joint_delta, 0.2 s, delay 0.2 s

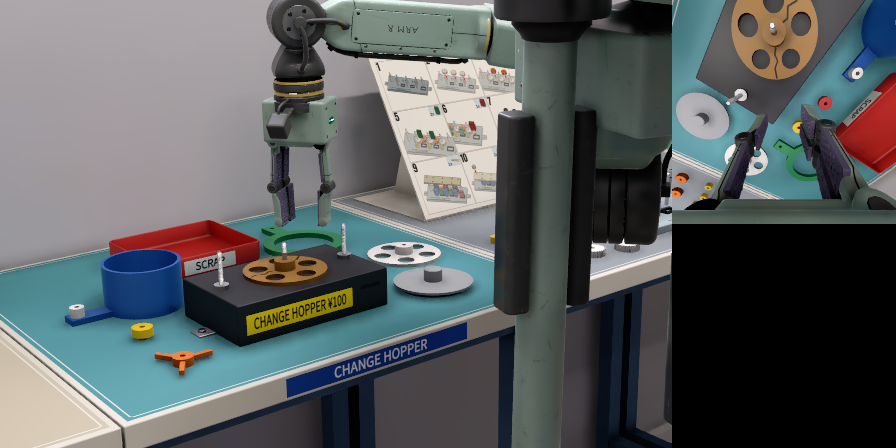R joints 33 103 -77 110 -73 97 -61, 634 182 102, 1 0 -100, 63 77 0, 42. Torso joints 605. Base. Camera -683 594 479, 91 -31 -28, -34 -94 -3

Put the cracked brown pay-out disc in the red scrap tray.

R443537535561560493629500
